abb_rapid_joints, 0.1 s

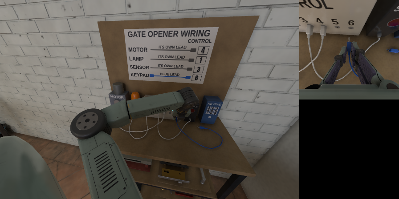R joints -81 105 77 117 99 83 -69, 725 199 81, 44 25 -86, 49 -87 0, 12. Torso joints 574. Base. Head 36 29. Camera 230 53 490, 71 51 -49, 58 -81 0
MoveAbsJ [-80.9,105.2,77.2,117.0,99.1,82.6,-68.7], vmax, fine, tool0;
g_MoveTo 11.9;
Set_torso [574.3];
Set_base [0.0,0.0,0.0];
Set_head [35.8,29.5];

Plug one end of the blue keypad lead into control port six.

MoveAbsJ [-81.1,104.4,77.2,116.1,99.0,81.2,-64.2], vmax, fine, tool0;
g_MoveTo 6.3;
Set_base [0.2,0.1,0.0];
Set_head [35.6,29.5];
